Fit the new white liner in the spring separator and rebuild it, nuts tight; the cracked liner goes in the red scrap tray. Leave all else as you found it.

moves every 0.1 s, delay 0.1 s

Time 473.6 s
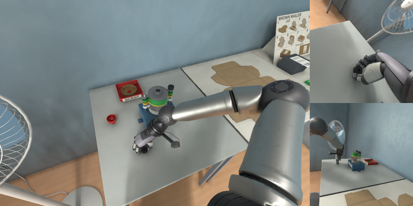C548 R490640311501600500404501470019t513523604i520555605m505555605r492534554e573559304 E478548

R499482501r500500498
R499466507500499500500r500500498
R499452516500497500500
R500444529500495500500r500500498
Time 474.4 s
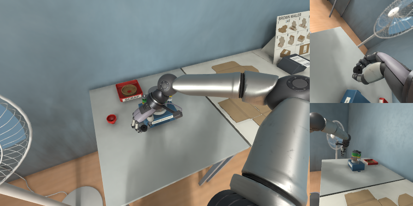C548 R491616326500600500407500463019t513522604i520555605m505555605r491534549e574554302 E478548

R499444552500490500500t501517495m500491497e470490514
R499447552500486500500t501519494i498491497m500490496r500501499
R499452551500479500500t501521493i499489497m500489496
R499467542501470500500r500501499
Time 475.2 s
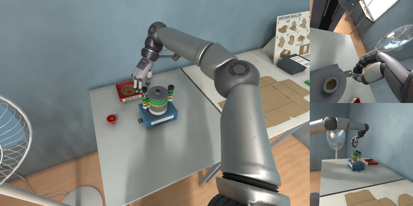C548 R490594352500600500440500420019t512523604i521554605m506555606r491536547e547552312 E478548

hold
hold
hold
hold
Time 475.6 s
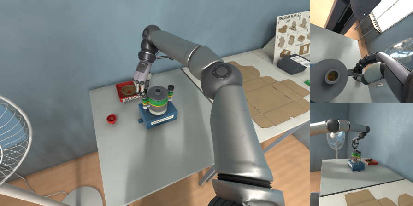C548 R491597352499600500455500411019t512523604i521554605m506555606r491536546e540554314 E478548

hold
hold
Rt503521493
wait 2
R499503499
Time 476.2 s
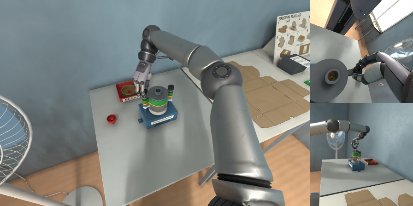C548 R491597352499600500455500411019t512523604i521554605m506554606r491536546e540554314 E478548

R499506498500499499500
R499509498
R499509498
R499506499
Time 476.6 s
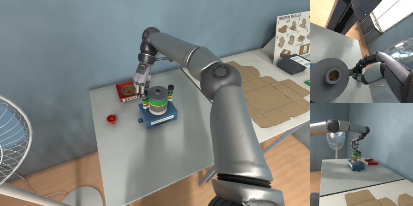C548 R491599352500600500456500410019t512523604i521554605m506554606r491536546e540555314 E478548

hold
hold
hold
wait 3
R500501499500524500500
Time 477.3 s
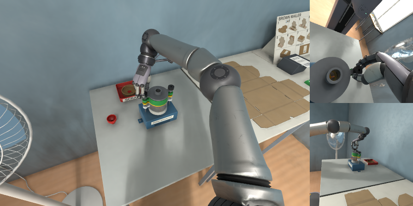C548 R490601352500600500456500410019t512523604i521554605m506554606r491536546e540556315 E478548

R500500499501548500500e551493490
R500500499501568500500
R500500499500575501500t504520493m499490496
R500500499500574501500
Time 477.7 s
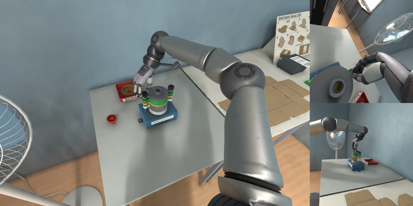C548 R491601352502600501419502442019t512523604i521554605m506555606r491536546e551553312 E478548

R500500499500569502500
R499500499500563502500
R499500498500557502500e518472476
R499500498500554502500
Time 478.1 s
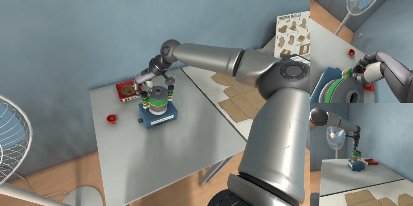C548 R490601352502600500402501521019t514523604i521554605m505554605r491536546e568544302 E478548

R499500498500552501500t502519494
R499500498500552501500
R499500498501552501500
R500499499501552500500e423434461
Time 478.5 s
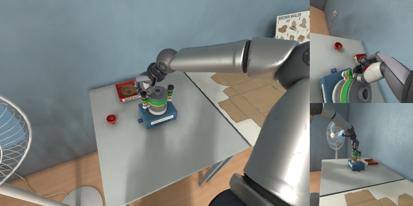C548 R490601352501600499424501565019t512523604i521554605m505554605r491536546e564533296 E478548

R501499499501552500500
R501499499501553500500
R501499499501556500500
R500499499501563500500
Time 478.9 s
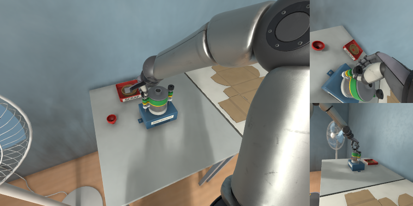C548 R490601352500600499472501596019t512523604i521554605m505555605r491536546e539514284 E478548

R500499499501570500500e424507480
R500499499501575500500
R499499499501577500500t501514496i498492497m500493498e452525511
R499500499501578500500t501516495e468531526
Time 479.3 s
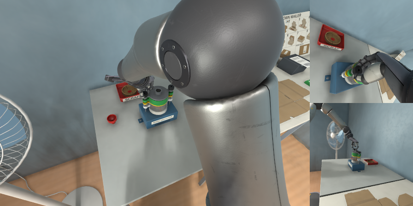C548 R491600353500600500556500583019t513522604i521554605m505554605r491536546e510516277 E478548

R499500498501578500500t502519494i498491497m500492497e477536536
R499499498500578500500t503521494i498490497m500491496
R499499498500574500500
R499499498500554500500
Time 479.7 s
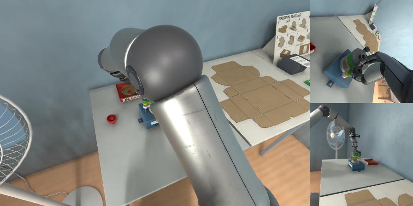C548 R491600352500600501598500521019t512522604i520554605m505554606r491536546e504524285 E478548

Rt503520493m500490496
hold
Rt502513496i498492497m500493497
hold
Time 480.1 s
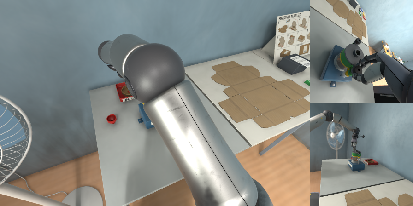C548 R491600352500600501599500485019t513523604i520555605m506555606r491536546e501533292 E478548

hold
R499499499500497500500t501507498i500496499m500496499
R499499499500490500500t500501500i501500500m500500501
R499499499500471500500t500499500i500501500m500501500e506482487
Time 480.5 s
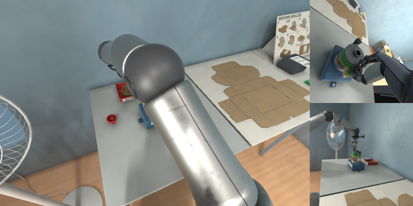C548 R491600352500600500599500486020t513522604i520555605m506555606r491536546e501533292 E478548

R500499499500451500500t500497500i500503500m500503500
R500499499500435499500t500496500i500504500m500504499
R500499499500428499500t500494500i500506500m500507499r500499502e527461470
R499499498500426499500t499496500i500504500m500505499r500498505
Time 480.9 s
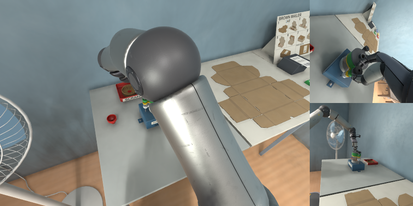C548 R491600353500600501593500538028t513519604i520559605m506559606r491536547e504525286 E478548

R499499498500425500500t499499500m500503500r500498507
R499499498499425500500e552475490
R498499497499426500500m500499500r500500504
R498500497500432500500e567493511
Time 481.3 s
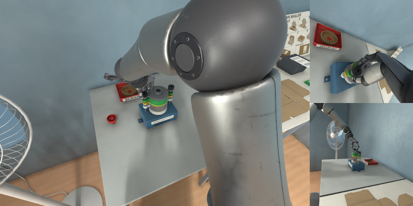C548 R491600353501600500535500594033t512516604i520562605m506563605r492534553e516514279 E478548

R498500498500438500500
R498500499500445500500r500500501
R499499500500448500500
R500500500500450500500
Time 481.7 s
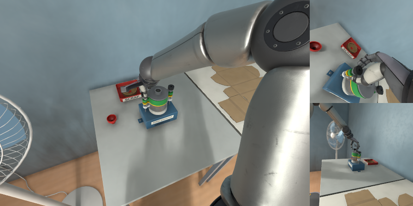C548 R490601352501600499467501594033t512517604i520562605m506562605r492534555e538514284 E478548

R500499500501451501500
R501499500501451501500
R501499500501451501500
R502499500500450500500
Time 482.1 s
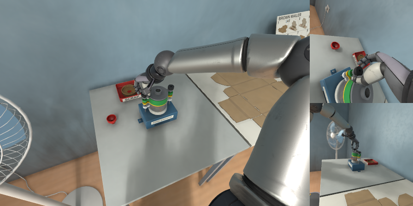C548 R490601352501600500423501563033t512517604i520562605m506562605r492534555e562530295 E478548

R502499500500449500500
R501499500500447500500
R500499500500443501500
R499499500500436501500
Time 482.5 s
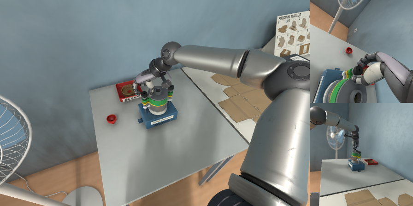C548 R491601352501600499401501512033t512517604i520562605m506562605r492534555e568546302 E478548

R498499499500430501500
R498499499500426501500
R498499498500429501500
R499499498500448501500
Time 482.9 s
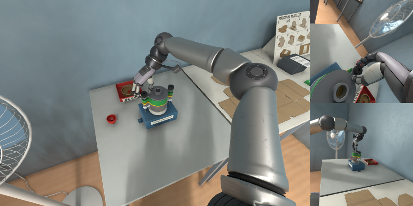C548 R491601352501600500420501440033t512517604i520562605m506562605r492534555e556552311 E478548

R499499498500470501500
R500499498500488500500
hold
hold
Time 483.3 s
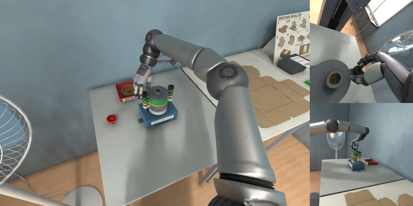C548 R490600352500600500446500416033t512517604i520562605m506562605r492534555e544555314 E478548

hold
Rt500505500i500495500m499495500
hold
Rt500505500i500495500m500495500
Rt500504500i500495500m500495500
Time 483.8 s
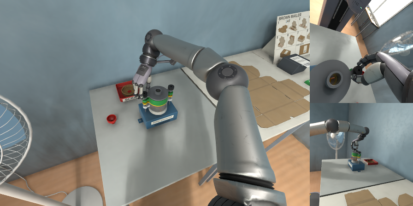C548 R490601352500600500446500416026t512520605i520559605m505559605r492534555e543555314 E478548

Rt500499500i500495500m500495500
Ri500494500m500497500
Rt501508498i499497499m500498499
Rt502517496i499495498m500495498r500500497
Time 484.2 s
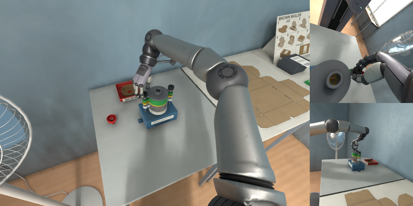C548 R490600352500600500446500416022t512519605i521554606m505555606r492534555e543555314 E478548

Rt502523493i498492497m500492496
Rt502520494
R499498499500513500500t502520494i498489497m499490496r500500498e514501498
R500498499500536500500r500500498
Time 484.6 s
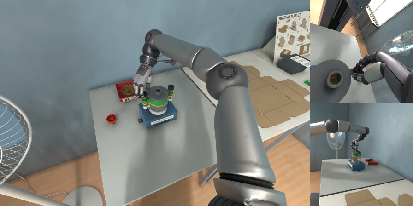C548 R490601352500600500446500416019t513523604i520555605m505555605r492534553e543555314 E478548

R500498499501557500500r500500498
R500498499501570500500
R500498499500571501500r500500498
R499498499500566502500e545484474
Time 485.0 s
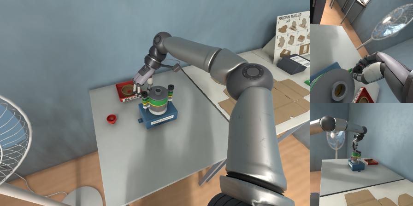C548 R491601352502600501412502452019t513523604i520555606m504555605r492534551e557552310 E478548

R499499499500559502500
R499498499501555502500i498489496r500501498
R499498499501552501500
R499498499501551501500
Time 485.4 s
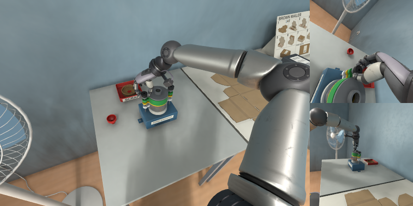C548 R490601352502600500402501519019t513523604i520555606m504555605r492534549e569546303 E478548

R499499499500551501500e475446475
R499498499500551501500t501520493r500501499
R500498499500551501500
R500498499501552501500e426444465
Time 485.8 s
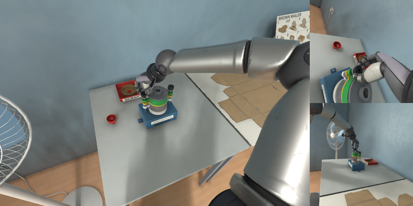C548 R490601352501600500427501569019t512523604i520554605m504554605r492535547e562530295 E478548

R501498499501553501500
R501498499501556501500
R501498500501561500500t504519494
R500498500501568500500
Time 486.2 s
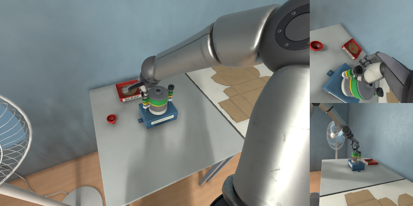C548 R491600352501600500477501597019t511524604i520555605m504555605r492536547e539514284 E478548

R500498500501573500500e433509495
R500499499501576500500
R500499499501577500500e451527515
R499499498501577500500
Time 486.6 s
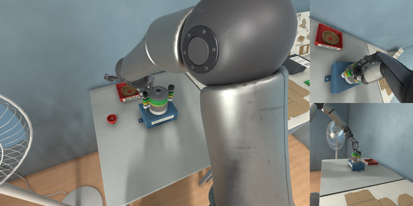C548 R491601353500600500551500586019t513522605i520554605m504553605r492536547e517515281 E478548

R499499498500577500500
R499499498500578501500e476545534
R499499498500565500500
R499499498500542500500
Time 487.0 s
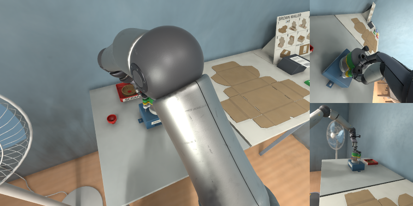C548 R491601352500600501600500507019t512522605i520554605m504554605r492536547e503530291 E478548

hold
hold
hold
hold
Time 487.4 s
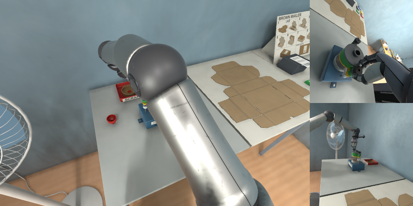C548 R491601352501600501598499481019t512523604i520554605m504554605r492536547e502534294 E478548

R500498498499497500500t502516495i499493498m500493497
R500498498500490500500t500505499i500497499m500498499
R500498499500471500500t500499500i500501500m500501500
R500499499500450500500t500498500i500502500m500502500e511468476
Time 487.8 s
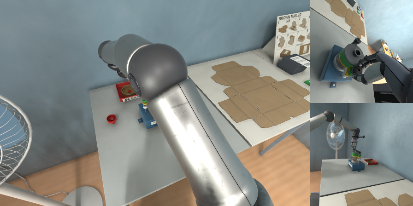C548 R491601352501600500599499484020t512522604i520555605m504554605r492536547e502533293 E478548

R500498499500434500500t500497500i500503500m500503500
R500499498499427499500t499496500i500504500m500504500
R499499498499425499500t499495500i500505500m500506500r500499504e536463474
R499499498499424499500t500497500m501504500r500498505
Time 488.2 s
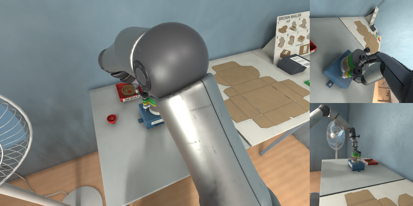C548 R491601353500600500590499544027t512519605i520558605m504558605r492536547e507522285 E478548

R498499498499424500500r500498507
R498500497499425501500t501500500i500501500e562483497
R498500497500431501500r500500503
R499500498500438501500t500501500r500500502
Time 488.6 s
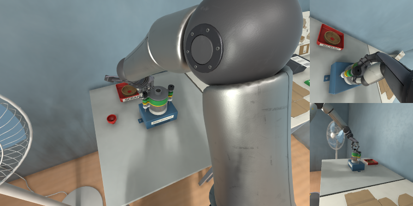C548 R491601353501600500527500596033t512516605i520561605m505562605r492534553e522513281 E478548

R499499499500444500500
R499499499500447500500
R499500499500449500500
R500499500501450500500
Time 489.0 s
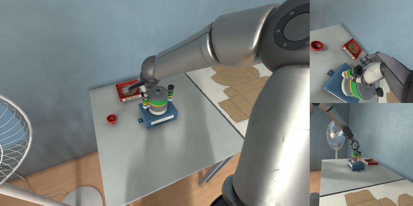C548 R490601352501600499462501592032t512516605i520562605m505562605r492534555e545516287 E478548

R501499501501450500500
R501499501500450500500
R501499500500450501500
R501499500500449501500
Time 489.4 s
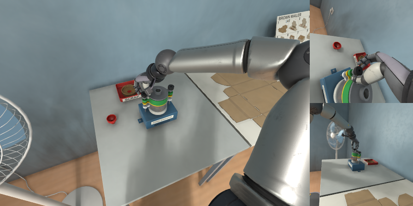C548 R490601352501600500419501558032t512517605i520562605m505562605r492534555e566534297 E478548

R501499500500446501500
R500499500500442500500
R499499499500436500500
R499499499500430501500
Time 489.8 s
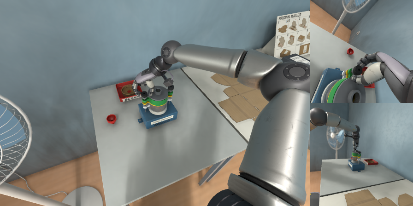C548 R491601352502600500400502504032t512517605i520562605m505562605r492534555e567548304 E478548

R498499498500426501500
R498499498499428501500e436518522
R498499498499447501500
R499499498499469500500
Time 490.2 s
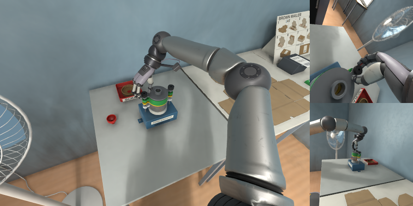C548 R490600352501600501426501433032t512517605i520562605m505562605r492534555e551554312 E478548

hold
hold
hold
hold
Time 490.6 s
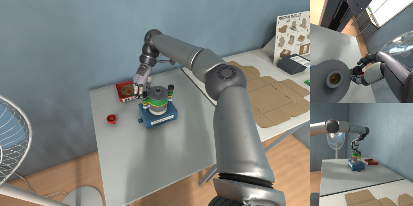C548 R490600352500600500447500415032t512517605i520562605m505562605r492534555e543556314 E478548

Rt500506500i500495500m500495500
R500499499
Ri500495500m500495500
Rt500501500i500495500m500494500
Ri500495500m500495500
